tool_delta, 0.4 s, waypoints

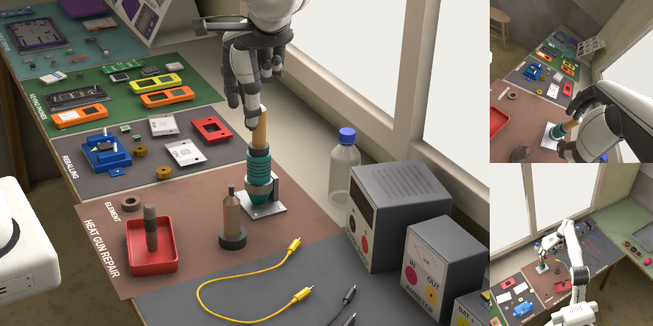R -3 601 1173, 1 100 1, -23 -1 97, 59, tips 21 27 176, 34 106 178, 9 107 178, -14 57 90, -30 54 81. Camera 844, 0 52 85, 100 1 0

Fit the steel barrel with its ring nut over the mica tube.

R534450556500501500501t500500500i500499500m500499500r500500504l500501502
